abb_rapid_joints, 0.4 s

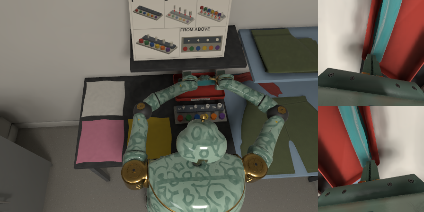R joints 104 44 -90 94 75 -76 -10, 708 -237 90, 64 -1 -77, 77 0 64, 2. L joints 99 -1 -82 66 71 -92 6, 709 -48 88, 63 -2 -78, -78 0 -63, 2. Torso joints 172. Base. Camera -40 157 1197, 46 -3 -89, -6 -100 0
T_ROB_R: MoveAbsJ [103.6,44.0,-90.1,94.3,75.3,-76.2,-9.7], vmax, fine, tool0;
T_ROB_R: g_MoveTo 2.1;
T_ROB_L: MoveAbsJ [98.5,-1.2,-82.0,65.5,70.7,-92.3,5.7], vmax, fine, tool0;
T_ROB_L: g_MoveTo 2.2;
Set_torso [171.6];
Set_base [0.0,0.0,0.0];

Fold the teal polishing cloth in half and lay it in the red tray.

T_ROB_R: MoveAbsJ [103.1,44.1,-91.1,94.4,82.3,-79.4,-10.5], vmax, fine, tool0;
T_ROB_R: g_MoveTo 0.0;
T_ROB_L: MoveAbsJ [96.8,-1.2,-80.8,65.6,77.1,-95.9,5.7], vmax, fine, tool0;
T_ROB_L: g_MoveTo 0.0;
Set_base [0.0,-0.1,0.0];
